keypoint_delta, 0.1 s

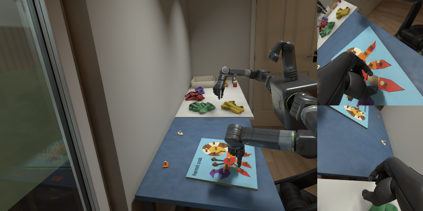R 462 485 1560, -1 100 0, -68 0 -73, 12, tips 15 28 124, 15 66 126, 6 43 74, -10 40 66, -22 40 59. L 324 581 804, 1 100 0, -41 1 -91, 11, tips 15 -28 124, 15 -66 126, 7 -44 70, -10 -40 62, -22 -39 55. Base. Camera 639, -3 30 95, 99 11 0

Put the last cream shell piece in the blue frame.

R500500500503500503497500497t500499500i500500499m500500500r500500500l500500500 L477495544504500504495500498t500500500i500500500m500500502r500500502l501500503 B500500500
